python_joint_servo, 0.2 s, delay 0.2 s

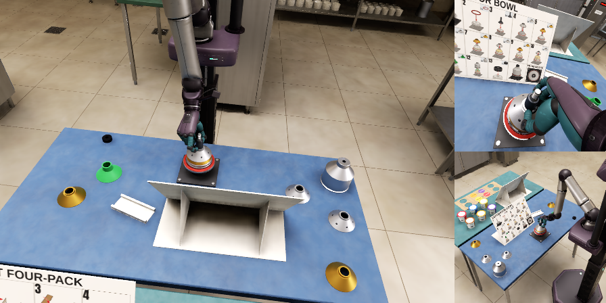R joints 5 56 12 125 6 -43 19, 483 85 125, 12 35 -93, 94 -33 0, 17, tips 17 25 107, 18 69 108, 6 44 66, -10 42 59, -21 41 53. Torso joints 887. Base. Camera 1306 211 893, -73 -2 -68, -9 99 7
arm.servo_j([0.081, 0.980, 0.208, 2.181, 0.108, -0.748, 0.332])
arm.gripper.move(0.017)
arm.move_thumb(0.017, 0.025, 0.107)
arm.move_index(0.018, 0.069, 0.108)
arm.move_middle(0.006, 0.044, 0.066)
arm.move_ring(-0.010, 0.042, 0.059)
arm.move_little(-0.021, 0.041, 0.053)
torso.move(0.887)
base.move(0.000, 0.000, 0.000)

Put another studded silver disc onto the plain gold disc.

arm.servo_j([0.081, 1.016, 0.204, 2.166, 0.100, -0.770, 0.333])
arm.gripper.move(0.002)
arm.move_thumb(0.017, 0.029, 0.106)
arm.move_index(0.018, 0.066, 0.107)
arm.move_ring(-0.010, 0.042, 0.060)
